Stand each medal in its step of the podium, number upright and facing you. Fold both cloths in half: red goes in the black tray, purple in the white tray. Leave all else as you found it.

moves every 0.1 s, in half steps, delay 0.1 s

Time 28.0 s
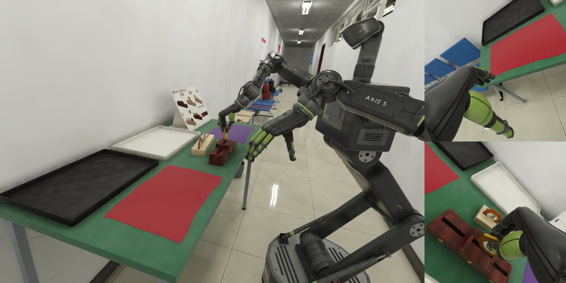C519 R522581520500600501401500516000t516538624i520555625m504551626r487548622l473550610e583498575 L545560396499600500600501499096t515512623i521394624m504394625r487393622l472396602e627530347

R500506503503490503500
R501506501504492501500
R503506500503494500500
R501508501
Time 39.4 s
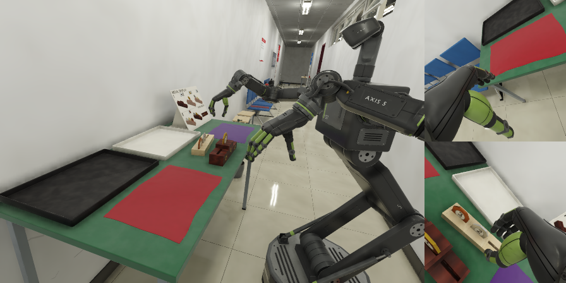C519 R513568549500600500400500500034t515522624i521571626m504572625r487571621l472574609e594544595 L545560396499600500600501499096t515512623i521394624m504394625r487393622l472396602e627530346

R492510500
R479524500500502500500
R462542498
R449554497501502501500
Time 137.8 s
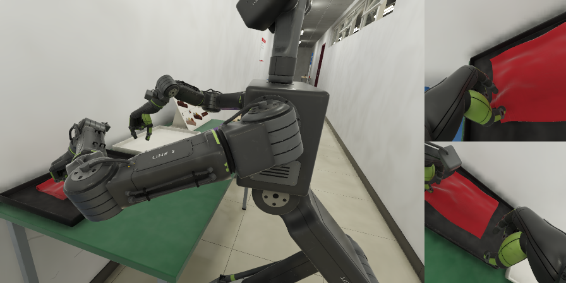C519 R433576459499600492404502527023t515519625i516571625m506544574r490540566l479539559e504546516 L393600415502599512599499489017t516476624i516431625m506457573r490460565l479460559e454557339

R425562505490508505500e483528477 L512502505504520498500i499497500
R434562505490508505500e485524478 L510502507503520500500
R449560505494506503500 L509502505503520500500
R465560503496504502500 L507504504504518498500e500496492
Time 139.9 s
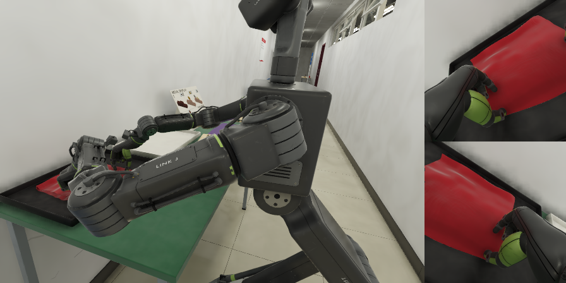C519 R413611460493599485406498533024t515520625i515574626m506543574r490540566l479539560e501563506 L397610418504599516594502467022t515479624i515427625m506456574r490460566l479461560e457562335

Ri499499500 L501510499500500500500
R503508500 Lt501501500
Ri499500499
Rt500502499 Li501500501
hold
Rt501502500 Li500499501
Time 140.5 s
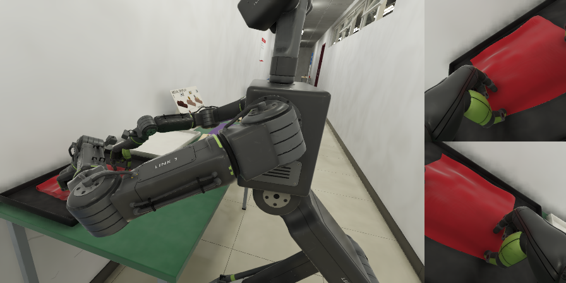C519 R412611460494599485406499533023t515520624i515573625m506543574r490540566l479539560e501563506 L397610418504599516594502467023t515480624i515427625m506456574r490460566l479461560e457562335

R501508501t501504500i501497500m500500499r500500499
Rt501508499i501493499m500500497r500500498l500501498 L504508498t500499500
Rt501513498i502488498r500500497l500500497
Rt500510499i501491499m500500497r500500497l501500497 Li500498500
Rt500504500i500497500m500500497r500500497l501500497
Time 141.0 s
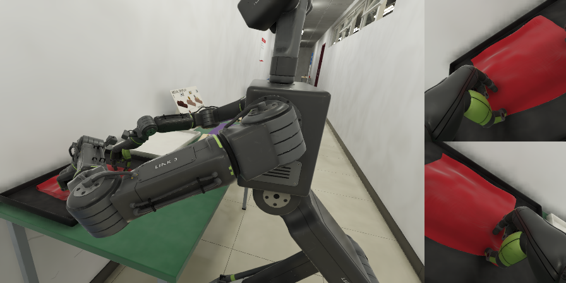C519 R412612460494599485406499533014t516526623i516567624m506543572r490540564l479539558e501563506 L397610418503599516594502467023t515480624i515428626m506456574r490460566l479461560e457562335

Rm500500497r500500497 Li499498500
Rt499499501i499501501m500500497r500500497l500500498 Li499498500
Rt499498501i499502501m500501498r500501498l500501499
Rm500501500r500502500
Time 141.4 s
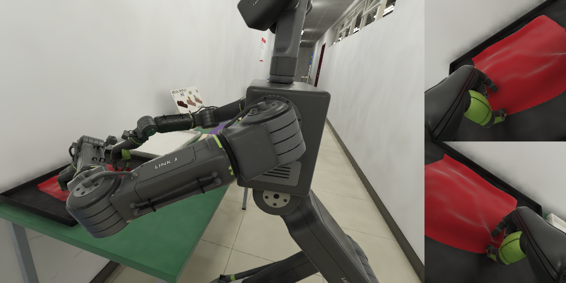C519 R412612460493599485406498533008t516531623i516564624m506543568r490540560l479539555e501563506 L397610418504599516594502467023t515480624i515427626m506456575r490460566l479461560e457562335

Rm500500502r500501501l500500501 Lt500499501
Rm500499503r500500502l500500502
Rt500503500i500497500r500500502 Lt500489500i500510500
R504506501t500511497i501489497m500501500r499500500 L504508498t501491498i501509498m500500499r500500499l500500499
Rt502519494i503481494m500501498r499501498l500500498 L506508497t501481495i502519495m500500497r500500497l500500497
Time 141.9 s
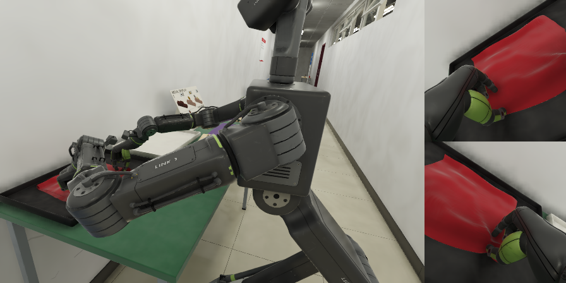C519 R412612460493599485406498533006t516532623i516563624m506543570r490541562l479540556e501563506 L397609418504599516594502467017t515476625i515431626m506456574r490460566l479461560e457562335

R504506501t502519493i503482493m500500497r500500497 Lt502476492i504524492l501500497
R504504501i502488495m500500497r500501497l501501498 L507506495i503519494m500500497r500500497
R506504500t501513495i502489496m500500497r500501497l501501498 L507502498m500500497r500500497l501499497
R506506500t501511496i502490497m500500497l500501498 L507504498t501488496i501511496m500500497
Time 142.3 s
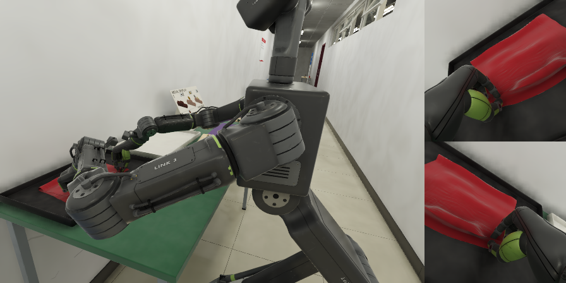C519 R413612460493599485406499533000t516539621i517555622m506544566r490542559l479541554e501564506 L398610418504599516594502467000t517460621i518446622m506456571r491460563l479461557e457563334

Rt500509498i501492498m500500497r500501498l500500498 L507504498m500500497r499500497l500500498
Rt500506499i500495499m500501498r500501498l500501498 L506506497i502511496m500500497r499500497l500500498
R504508498500500497500t499503500i499497500 L504508496t500492498i501508498m500500497l500500498
Rt499501500i499499500 Lt500496499i500505499m500500497r500499497l500499498
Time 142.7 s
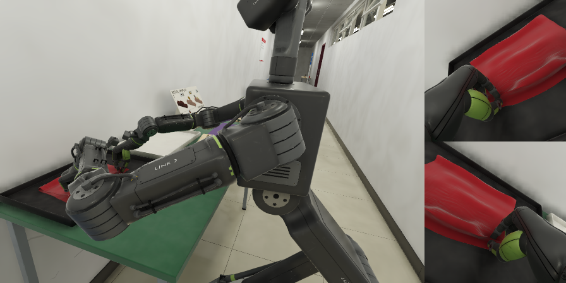C519 R413612460493599485406498533000t516540622i517555623m507545563r490543556l478542551e501564506 L398610418503599516594502467000t516460621i517446622m506456567r490460559l479460553e457563334

Rt500500501i500501501m500500501r500500501l500499501 Lt500499500i500502500m500500497l500499498
Rt499499501m500500502r500499502l501499502 Lt500501501i500500501m500499498
Rt499498501i499503501m500499504r500499503l501499503 Lt500502501i500498501m500499500r500498500l500499500
R504510501m500499504r500499504l501499503 Lt499503501m500500502r500499502l500500502
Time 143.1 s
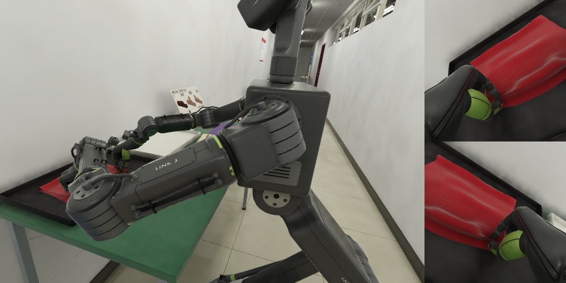C519 R413612460493599485406499533000t516539623i517555624m507545564r490542557l478541552e501564506 L399610418503599516594502467000t516461622i517446623m506455564r490459557l478459551e457563334

Rt499501500i500499500m500499504l500499503 Lt500499500i500501500m500501503
Rt500505498i501494499m500500501r500500501l500500501 Lt500495499i500505499m500500501r500500501
Rt500506498i501493498m500501498r500501498l500501498 Lm500499499r500499499l500500499
Rt500507498m500500497 Lt500494498i501505498m500499498r500499498
Rm500500497r500501497l500501498 Li501506498m500500498l500499498
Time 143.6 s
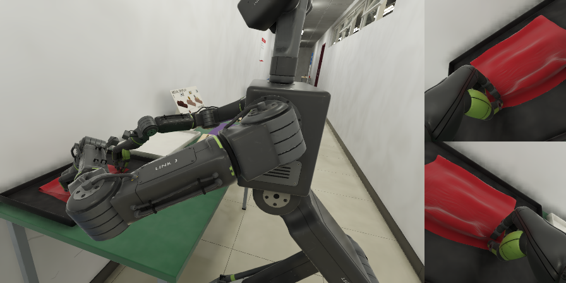C519 R413612460493599485406499533000t516539623i517554624m507544567r490542560l478541554e501564506 L399610418503599516594502467000t516461623i517446624m507455565r490458558l478459553e457563334

R504508501m500500497l500501498 L503508497m500500498
R504506501i501493498m500501498r499501498 Lt500494498r500500499
L503506497
R504504501m500501499 L503504497
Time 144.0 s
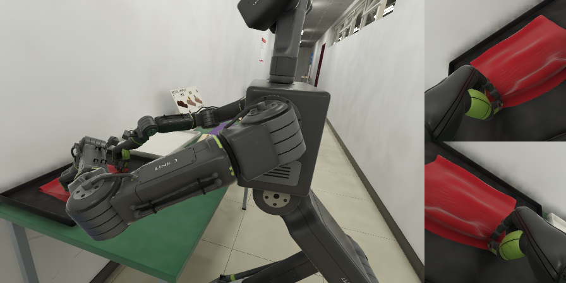C519 R413612460493599485406499533000t516540623i516555624m507544564r490543557l478542552e501564506 L398610418504599516594502467000t516461623i517447624m507455563r490457557l478458551e457563334

R504502501t500508497r500500499 L503502497
R504500501i501492497 L503500497
R504496501 L503496497
R503488500 L503490497
